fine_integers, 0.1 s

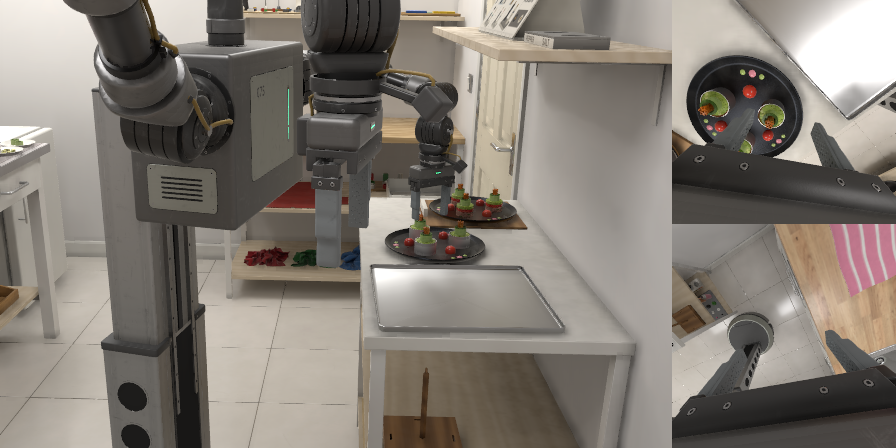R 386 -507 1302, 0 0 -100, 0 -100 0, 110. L 345 568 1010, 0 0 -100, -70 -72 0, 80. Base. Camera 541 -1146 1521, -24 92 -30, 97 25 2
38638,-50727,130189,-31413,2,2,11000,34495,56760,101046,-29070,11844,-68,7981,0,0,0

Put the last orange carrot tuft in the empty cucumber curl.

done
